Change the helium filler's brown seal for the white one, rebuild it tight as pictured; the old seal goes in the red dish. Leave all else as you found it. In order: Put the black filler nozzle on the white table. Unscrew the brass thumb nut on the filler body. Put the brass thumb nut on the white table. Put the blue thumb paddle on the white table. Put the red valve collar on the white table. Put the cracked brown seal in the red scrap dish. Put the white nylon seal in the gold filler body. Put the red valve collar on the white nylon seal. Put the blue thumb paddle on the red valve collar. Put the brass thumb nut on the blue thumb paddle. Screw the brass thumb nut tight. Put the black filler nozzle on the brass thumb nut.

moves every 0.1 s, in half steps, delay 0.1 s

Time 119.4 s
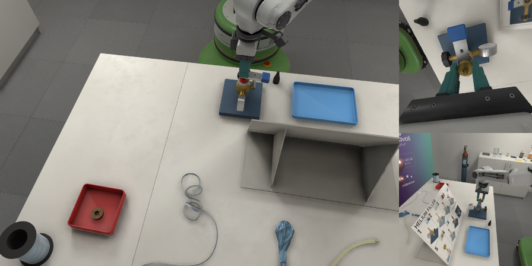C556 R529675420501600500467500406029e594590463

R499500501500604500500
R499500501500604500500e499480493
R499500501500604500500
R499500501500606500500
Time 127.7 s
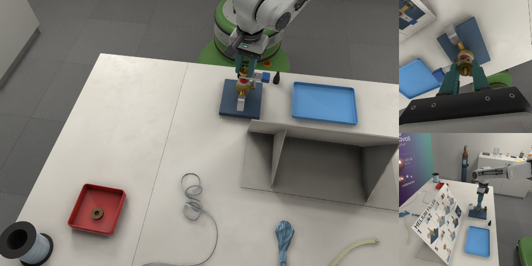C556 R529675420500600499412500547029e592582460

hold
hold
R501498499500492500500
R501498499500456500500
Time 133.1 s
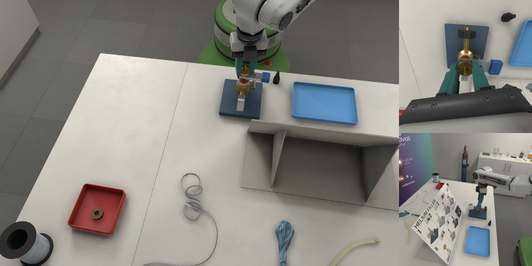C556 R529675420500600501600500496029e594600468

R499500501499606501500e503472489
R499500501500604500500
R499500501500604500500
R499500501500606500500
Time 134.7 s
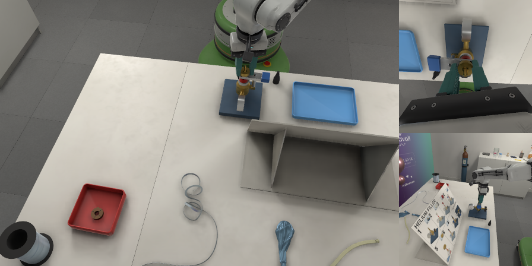C556 R529676420500600500400500504029e592583460

R499500501500562500508
R499500501500524500500
hold
hold
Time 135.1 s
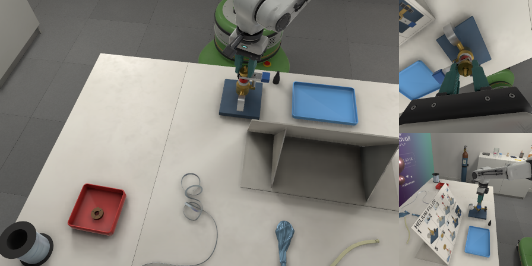C556 R529676420500600500413500550030e592582460

hold
R501498499500492500500
R501498499500454500500e500498500
R500498500500416500500
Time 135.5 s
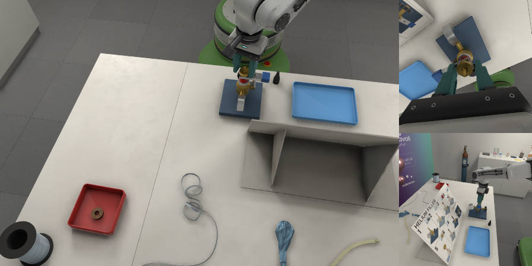C556 R529676420500600500412500548039e592582460

R500500500500398500500
R501500501500396500500e505510506
R501500501500396500500
R500498500500396500500
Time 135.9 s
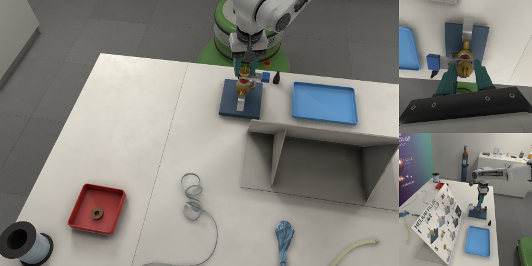C556 R529676420500600500402500481037e593584461

R500500500500394500500
R500500500500394500500e503512506
R500500500500396500500
R500498500500396500500
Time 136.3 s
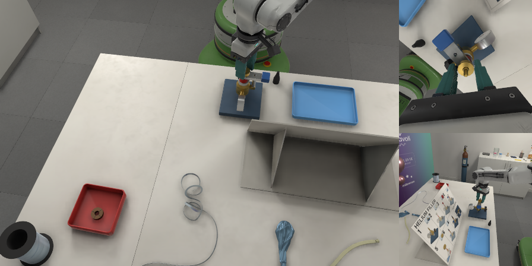C556 R529676420500600500444500417037e593588462

R499500501501394499500
R500500500501394499500e500516506
R500500500500396500500
R500498500499396499500
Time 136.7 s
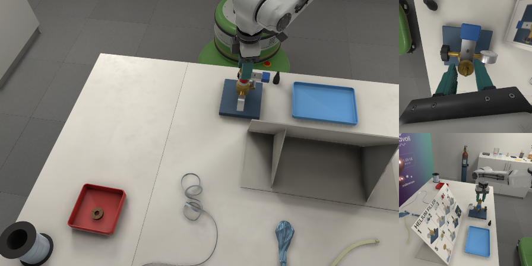C556 R529676420500600501519501402037e594592464

R499498501500394500500e500520508
R500500500500394500500
R501500501500396500500
R500500500500396500500e499522511
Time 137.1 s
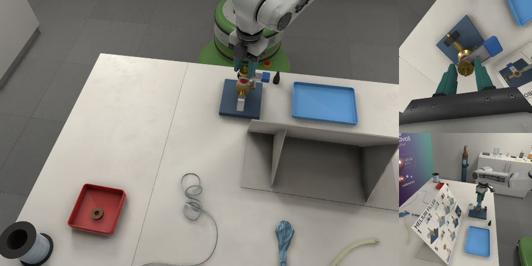C556 R529676420500600500583500444037e594596466

R500498500500394500500
R500500500500394500500
R499500501500396500500e496528514
R499500501500396500500
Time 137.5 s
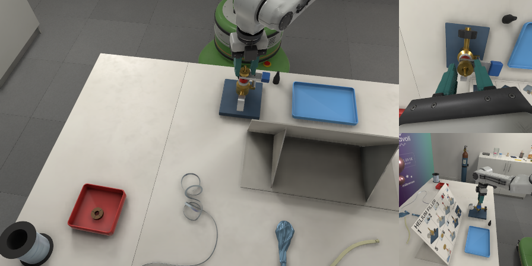C556 R529676420500600500598500520037e594602469

R500500500500396500500e495528515
R500500500500396500500
R500498500500394500500e492530515
R500500500500394500500
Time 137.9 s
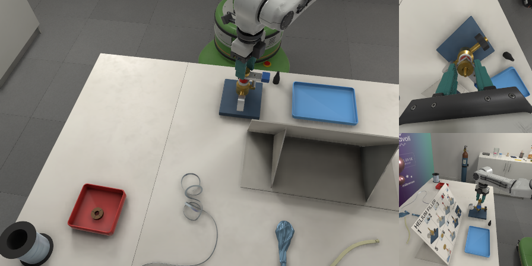C556 R529676420500600500556500583037e592608472

R500500500500396500500e491532516
R499500501500402500500
R500498500500438500500
hold
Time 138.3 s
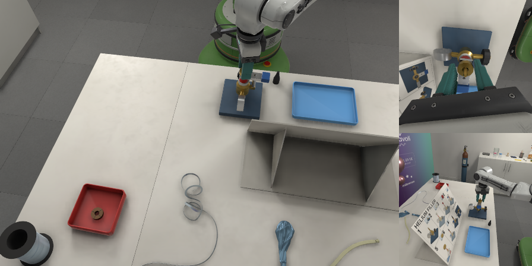C556 R529676420499600500482500598037e590616476

hold
R499500501499500499463
hold
hold
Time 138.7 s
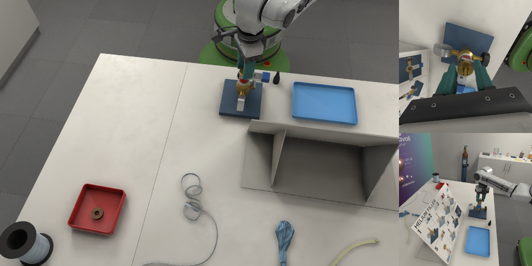C556 R529676420500600500473500596037e589617477

hold
hold
hold
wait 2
R500500500500546500500e508480490
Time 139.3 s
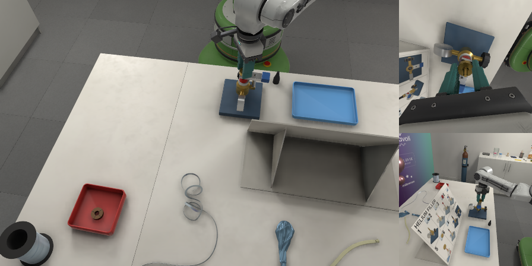C556 R529676420500600500473500596029e589617477

R500500500500592500500
R501500501500608500500
R500500500500608500500e512464481
R500500500500610500500
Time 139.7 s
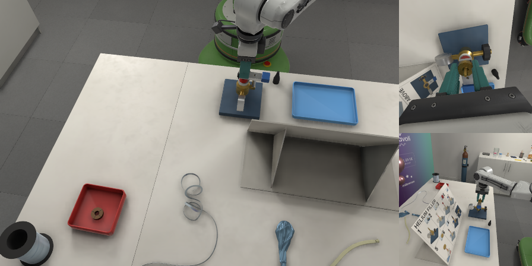C556 R529676420500600500526500597029e591612474

R500500500500610500500
R500500500500610500500e505466482
R500500500500610500500
R500500500500608500500
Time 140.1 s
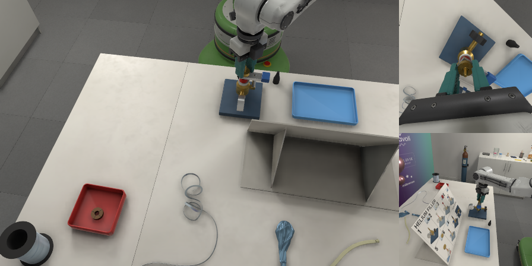C556 R529676420499600500588500547029e593604470

R500500500499608499500e501470483
R500500500499610499500
R500500500499610499500
R500500500499610499500e498472486
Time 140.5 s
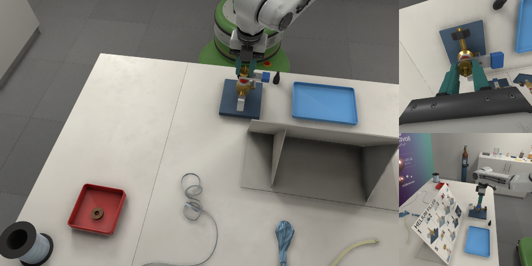C556 R529676420500600500595500468029e594598467

R500500500500610500500
R499500501500610500500
R499500501499610499500e498478489
R499500501499608499500
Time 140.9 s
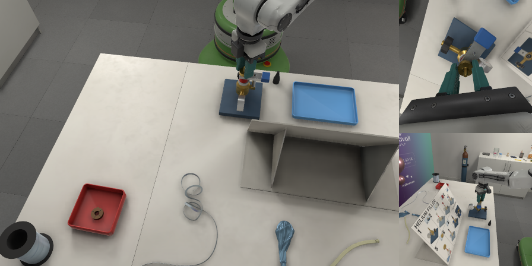C556 R529676420500600501541501409029e594593465

R499500501500608500500e498476489
R499500501500600500500
R499500501500588500500
R499500501500578500500
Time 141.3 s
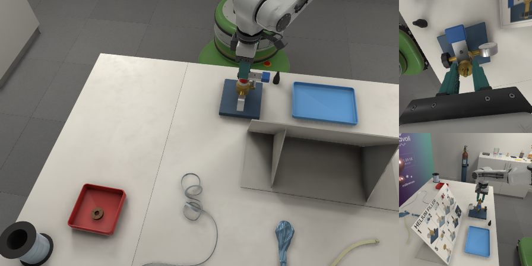C556 R529676420500600500465500406029e593588462

R499500501500568500500e499486496
R499500501500556500500
R500500500500546500500
R500500500499528501500
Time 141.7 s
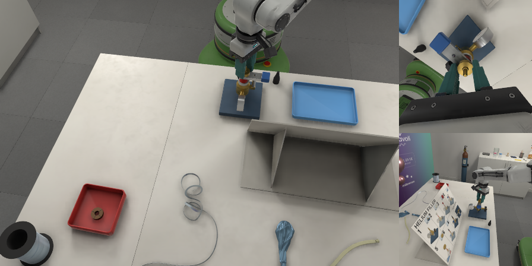C556 R529676420501600500426501433031e593586461

hold
R500500500500504500500
hold
R500500500500502500510
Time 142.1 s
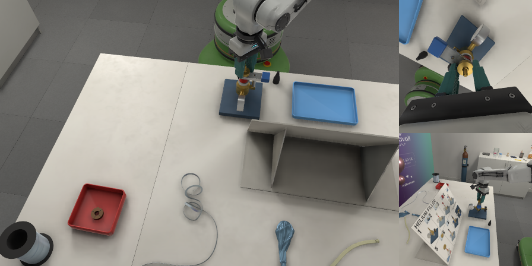C556 R529676420500600500418500442031e593586461

hold
hold
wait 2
R500498500500502500500
hold
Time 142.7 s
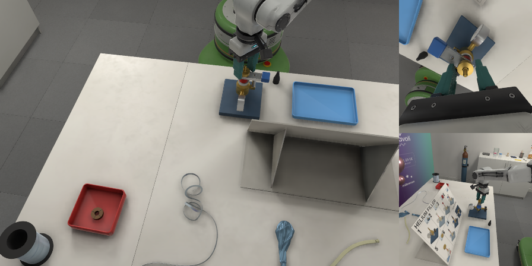C556 R529676420500600500418500443041e593586461

hold
hold
R500476500500500500497
R500450500
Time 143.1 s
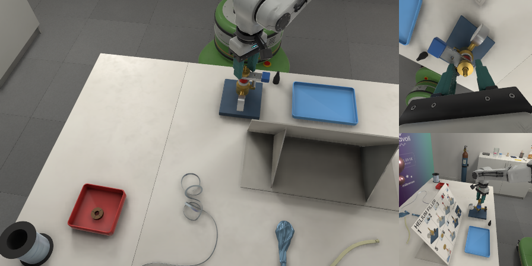C556 R529675420500600500418500443041e593586461

R501432501499502499500e513454496
R503424503496504498500e513446496
R512422513490510492500e522454507
R524428527484516488500e541484528
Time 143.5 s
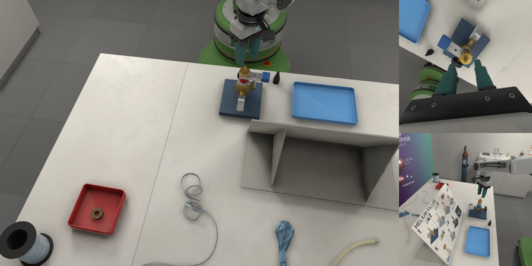C556 R529661420502600497416500445038e596577461

R540454545478520487500e553502544
R552486561475520487500e563514559
R557514567475522487500e564526569
R557536564474522489500
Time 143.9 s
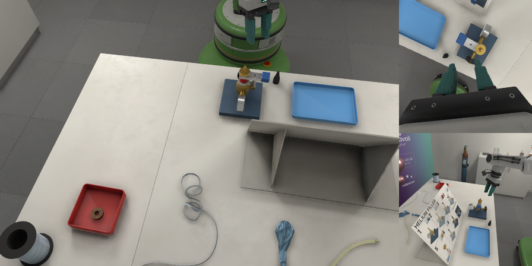C556 R539653431509597479409500458038e607576470

R555552558474522489500
R551560554472522490500
R548566548474522491500
R545572541473522494500
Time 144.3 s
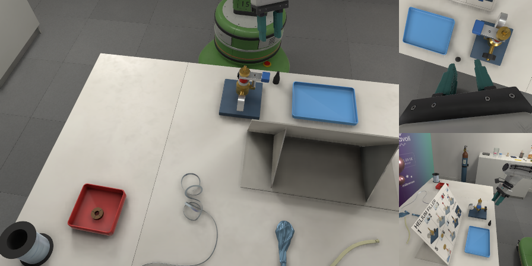C556 R550665443511590458403500474038e618581485

R538580530472522496500
R534584520472522496500
R527586506472522496500e508558563
R522584491473520497500e501560555
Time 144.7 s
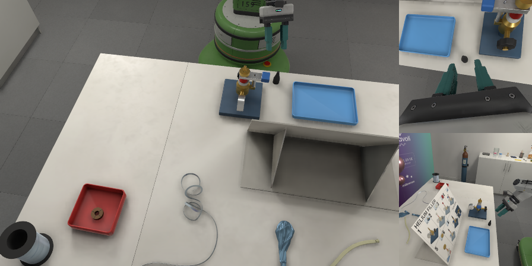C556 R558682449506579439400500490038e623589499

R512568484477518499500
R504546480483512499500
R499524487492506500500
hold
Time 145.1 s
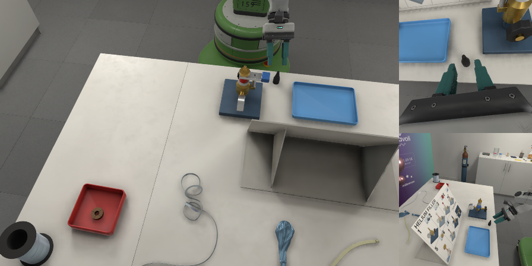C556 R560696446499569428400500502038e623600508

hold
R501498499
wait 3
R501500499
hold
hold
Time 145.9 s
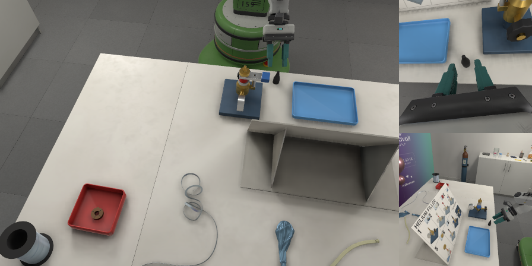C556 R560696445499569428400500502038e622600508

hold
R500506482
R499514466
R499526460
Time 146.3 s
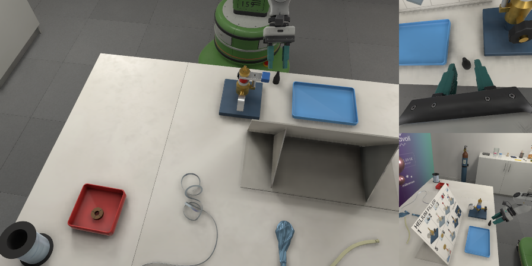C556 R560697442499569428400500502038e622600507

R501534465
R500532479
R499526493
R499514501
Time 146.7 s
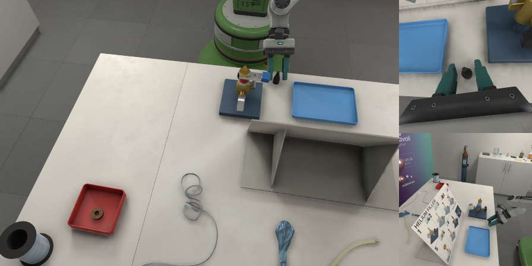C556 R560704436499569428400500502038e618604502

R500504500
R500500500
R500500500500500500462
hold
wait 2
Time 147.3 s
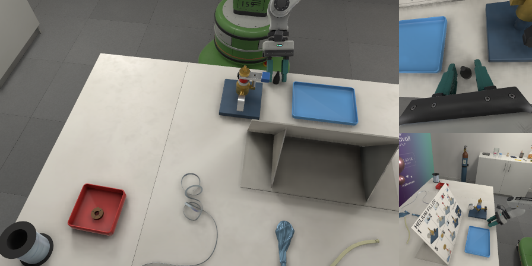C556 R560705436499569428400500502038e617605502

hold
hold
hold
hold
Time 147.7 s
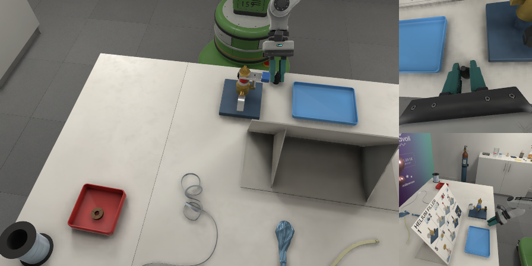C556 R560705436499569428400500502021e617605502

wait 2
R500474500
R499448499e517466501
R492426494500502500500e520452493
R482412489500504500500
